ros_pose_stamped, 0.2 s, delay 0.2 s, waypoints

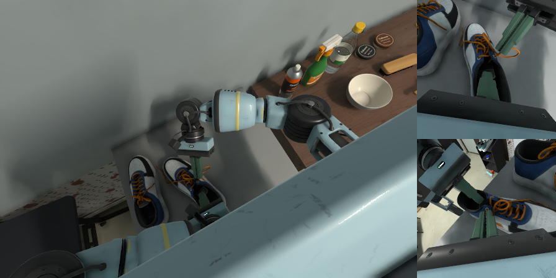R 456 -16 109, -64 44 -62, 69 68 -23, 3. L 392 15 87, 68 -12 -73, -15 -99 2, 0. Base. Camera 307 -37 744, 33 -11 -94, -59 -80 -11
right_pose: {position: {x: 0.4563, y: -0.0164, z: 0.1085}, orientation: {x: -0.394, y: -0.811, z: -0.066, w: 0.429}}
right_gripper: {position: 0.0031}
left_pose: {position: {x: 0.3923, y: 0.0154, z: 0.0871}, orientation: {x: 0.927, y: -0.064, z: 0.367, w: 0.038}}
left_gripper: {position: 0.0000}
base: {forward: 0.0000, left: 0.0000, turn_left: 0.000}

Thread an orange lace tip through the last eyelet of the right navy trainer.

right_pose: {position: {x: 0.4584, y: -0.0101, z: 0.1070}, orientation: {x: -0.296, y: -0.850, z: -0.050, w: 0.434}}
right_gripper: {position: 0.0060}
left_pose: {position: {x: 0.3923, y: 0.0153, z: 0.0870}, orientation: {x: 0.928, y: -0.068, z: 0.365, w: 0.036}}
left_gripper: {position: 0.0005}
base: {forward: -0.0002, left: -0.0003, turn_left: -0.001}
